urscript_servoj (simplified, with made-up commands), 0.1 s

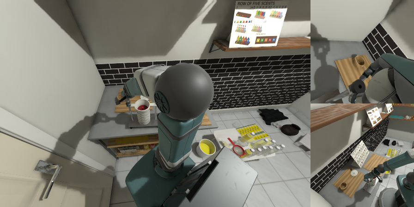R joints 6 -4 134 13 0, 484 -31 1066, 0 0 -100, 99 -11 0, 21, tips 16 22 124, 15 71 125, 7 45 69. Torso joints 649. Base. Head -39 49. Camera 0 124 1598, 51 -42 -75, -63 -77 0
servoj([0.1091, -0.0619, 2.3319, 0.2250, -0.0013])
rq_move(199)
set_thumb([0.016, 0.022, 0.124])
set_index([0.015, 0.071, 0.125])
set_middle([0.007, 0.045, 0.069])
set_torso([0.649])
set_base([0.000, 0.000, 0.0000])
set_head([-0.6877, 0.8493])

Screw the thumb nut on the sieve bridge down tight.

servoj([0.1102, -0.0611, 2.3315, 0.2248, -0.0016])
rq_move(208)
set_thumb([-0.001, 0.026, 0.124])
set_index([0.030, 0.067, 0.125])
set_middle([0.006, 0.045, 0.069])
set_base([0.000, 0.000, -0.0001])
